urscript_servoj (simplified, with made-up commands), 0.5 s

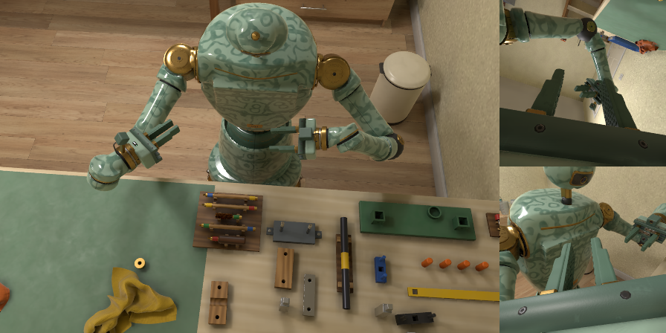R joints 80 24 -8 83 -88 148 -104, 444 -210 344, -71 70 -1, 68 69 23, 22. L joints 59 45 -19 136 -87 71 -31, 398 69 239, -3 -97 -22, 99 0 -13, 46. Torso joints 163. Base. Camera 1042 39 1295, -46 -3 -89, -7 100 0
right: servoj([1.4025, 0.4179, -0.1376, 1.4434, -1.5293, 2.5778, -1.8150])
right: rq_move(205)
left: servoj([1.0340, 0.7823, -0.3381, 2.3678, -1.5214, 1.2453, -0.5418])
left: rq_move(149)
set_torso([0.163])
set_base([0.000, 0.000, 0.0000])

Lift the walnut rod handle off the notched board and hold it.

right: servoj([1.4150, 0.5340, -0.3728, 1.4174, -1.8463, 2.3780, -1.7796])
left: servoj([0.9550, 0.7625, -0.2638, 2.3419, -1.4676, 1.2032, -0.6589])
set_base([0.000, 0.000, 0.0001])
